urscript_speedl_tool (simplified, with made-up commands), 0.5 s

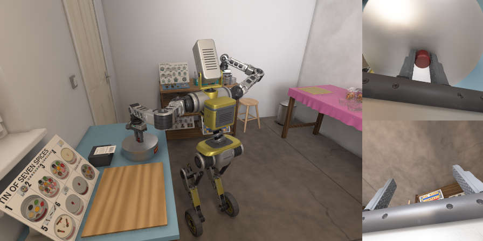R 339 432 1595, 0 100 0, -100 0 7, 110. L -282 616 1020, 0 100 0, -82 0 57, 27. Base. Camera 1508, -2 43 90, 100 4 0

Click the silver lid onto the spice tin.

right: speedl(in_tool([0.000, 0.000, 0.000, 0.00, 0.00, 0.00]), a=5)
right: rq_move(0)
left: speedl(in_tool([0.000, 0.000, -0.042, 0.00, 0.00, 0.00]), a=5)
left: rq_move(255)
set_base([0.000, 0.000, 0.000])
